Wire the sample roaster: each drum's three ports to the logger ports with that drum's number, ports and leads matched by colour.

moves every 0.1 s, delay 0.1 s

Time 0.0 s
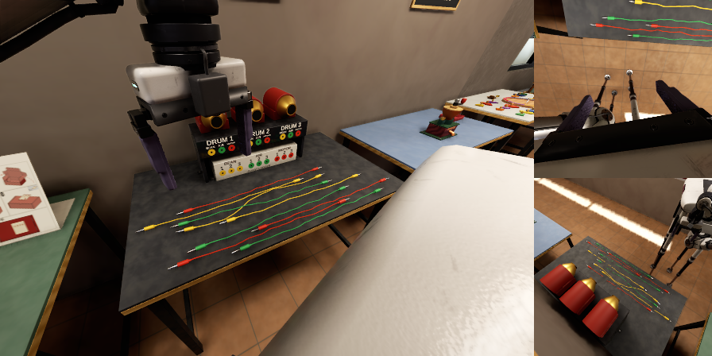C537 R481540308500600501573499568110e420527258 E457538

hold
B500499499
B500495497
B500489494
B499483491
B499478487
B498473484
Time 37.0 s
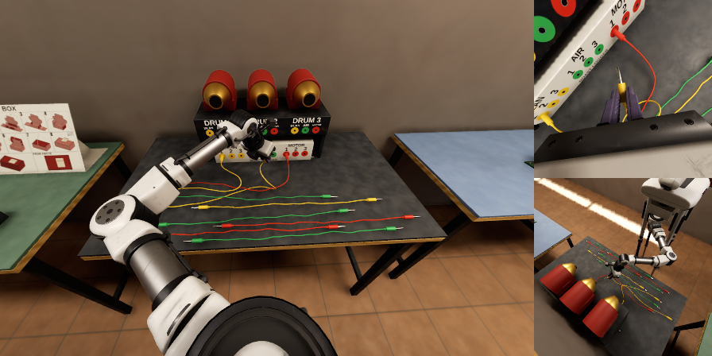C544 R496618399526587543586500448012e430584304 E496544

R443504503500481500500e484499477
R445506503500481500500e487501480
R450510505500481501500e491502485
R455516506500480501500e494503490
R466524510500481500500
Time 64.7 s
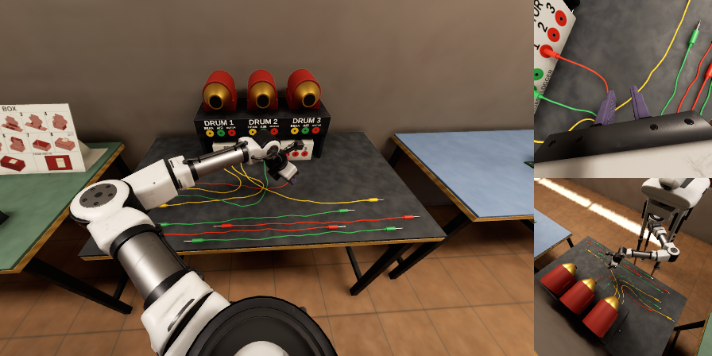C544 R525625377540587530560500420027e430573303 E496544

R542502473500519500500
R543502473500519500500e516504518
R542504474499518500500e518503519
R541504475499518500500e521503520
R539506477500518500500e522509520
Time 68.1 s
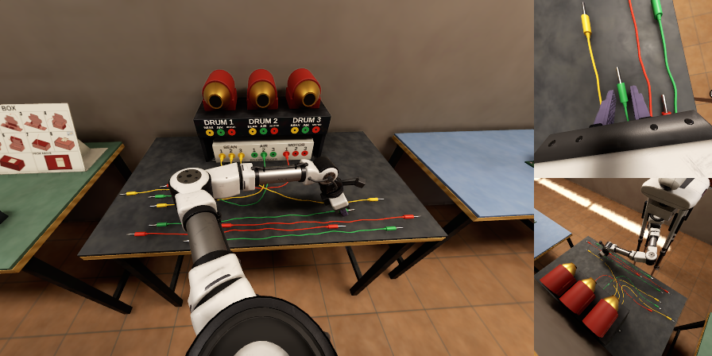C544 R572644357550587504509500400020e457585326 E496544

hold
hold
R498494501500499500500
R493484503500497500500
R490471507500494500500
R489462512500489500500
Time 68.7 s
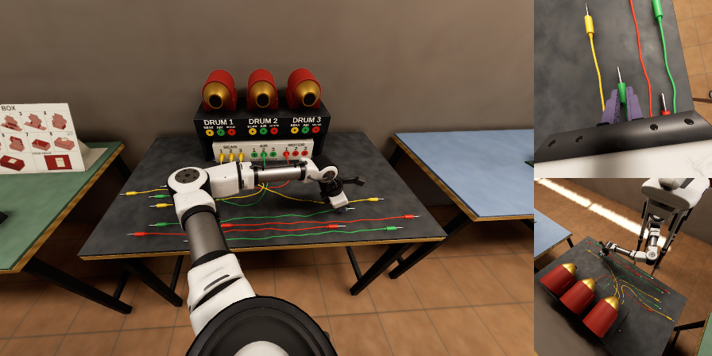C544 R570641358550587505511500401013e456584326 E496544

R488458518500485501500e494471496
R484460521500482501500e493468494
R479467523500481500500
R471476523500481500500
R464484524500481500500
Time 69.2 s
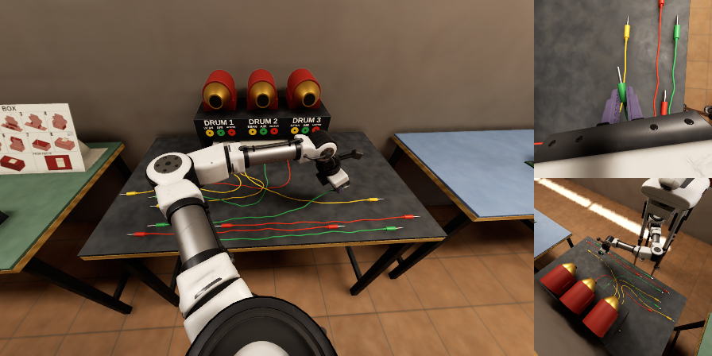C544 R562622367546587518537500407013e451571323 E496544

R459490523500481500500e479489483
R456495523500481500500e478489481
R453498523500481501500e479491481
R451500523500481501500e480495481
R450501523500481501500e482495482
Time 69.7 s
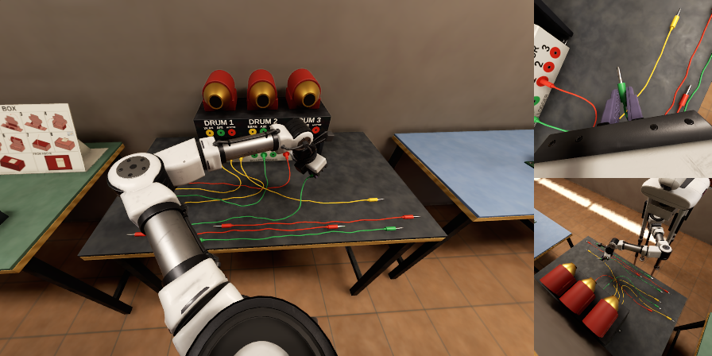C544 R541617379538587532566499425013e441566314 E496544

R449502523501481501500e483496482
R449501522500481500500e485496483
R450502522500481500500
R450503522500481501500
R452505522500481501500e492498490
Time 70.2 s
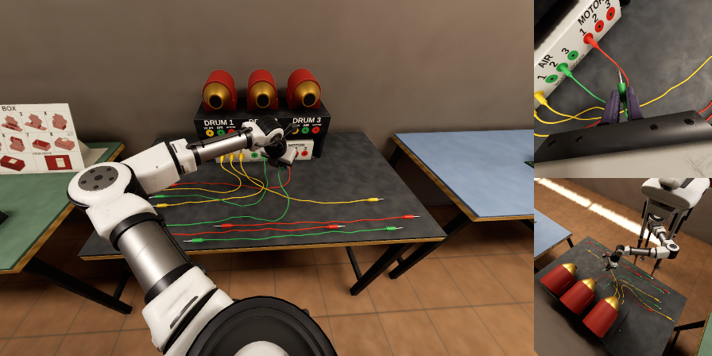C544 R514617390524587543588499452013e433564305 E496544

R454506522500481500500e495500494
R459510522501481500500e498502498
R464517521500481501500e501503502
R473524521500482501500
R484532519500483501500
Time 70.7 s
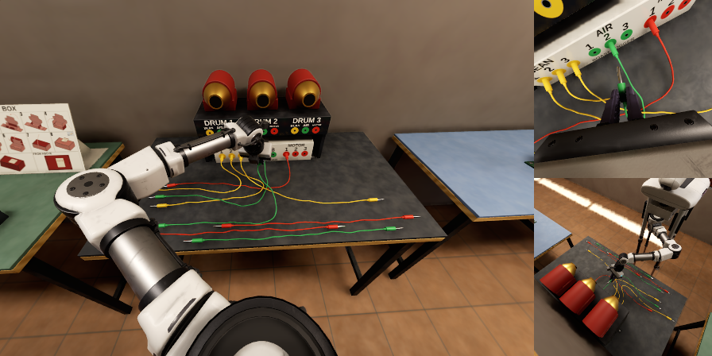C544 R492622401508587549599500484013e430565302 E496544

R493532518501486501500
R497525518501490500500
R499514517500494500500e512507514
R499506514500498500500e510502511
R500500512
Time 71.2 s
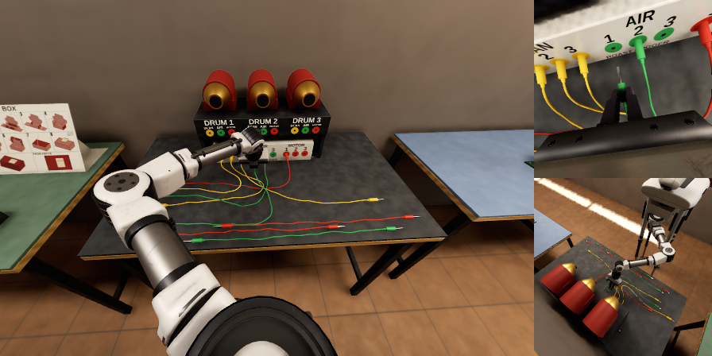C544 R487636411497587549600500506013e436572310 E496544

R500500508
R500500505
R500499503
R500499502
hold
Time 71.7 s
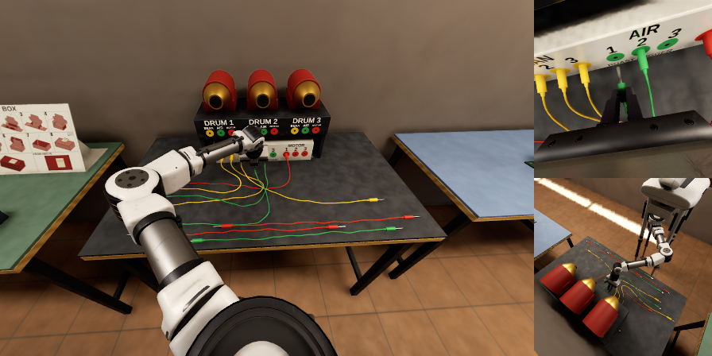C544 R486636415497587550600500506013e438572312 E496544

hold
hold
R500500504
R499500508
R500500511
R499500511
